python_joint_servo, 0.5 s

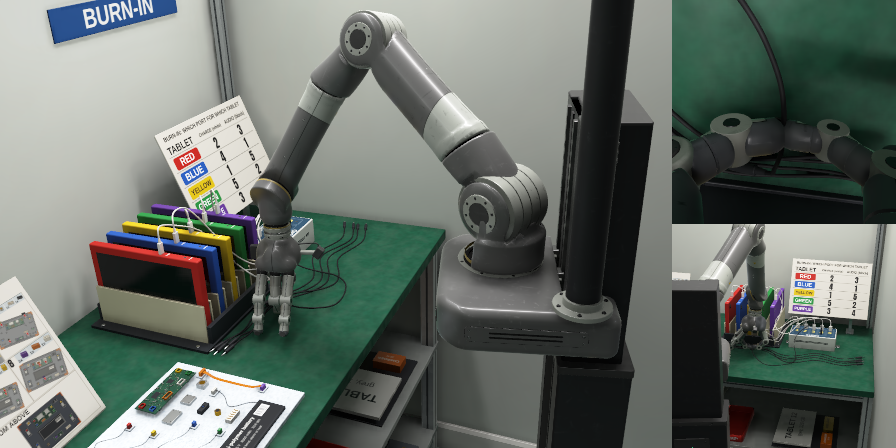R joints 39 45 19 109 -25 37 -111, 530 -184 25, 0 9 -100, 1 100 9, 0, tips 0 -10 157, 30 107 171, 0 6 159, -30 94 177. Torso joints 785. Base. Camera 108 1139 854, 19 -89 -41, -98 -18 -6
arm.servo_j([0.683, 0.777, 0.323, 1.896, -0.444, 0.640, -1.930])
arm.gripper.move(0.000)
arm.move_thumb(0.000, -0.010, 0.157)
arm.move_index(0.030, 0.107, 0.171)
arm.move_middle(0.000, 0.006, 0.159)
arm.move_ring(-0.030, 0.094, 0.177)
torso.move(0.785)
base.move(0.000, 0.000, 0.000)

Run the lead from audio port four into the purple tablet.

arm.move_thumb(0.000, 0.005, 0.146)
arm.move_index(0.030, 0.106, 0.171)
arm.move_middle(0.000, -0.019, 0.142)
